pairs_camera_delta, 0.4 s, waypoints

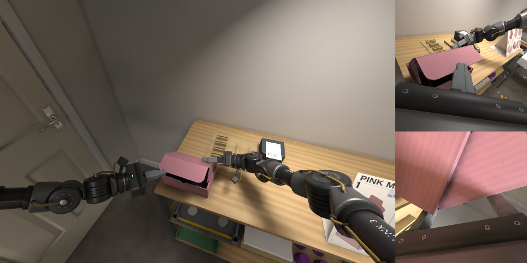R 51 139 800, -93 2 36, -35 -20 -91, 99. L -133 156 621, 86 -11 49, 45 61 -66, 0. Base. Camera 753, 0 -74 -68

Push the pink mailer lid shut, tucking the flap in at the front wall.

R: position x=+1 y=+0 z=+1 rotation rx=+0.1 ry=+0.1 rz=-0.2 grip=-1 | L: position x=+95 y=+13 z=+17 rotation rx=-0.3 ry=+0.7 rz=+1.0 | base forward=+0 left=+0 turn_left=+0.0
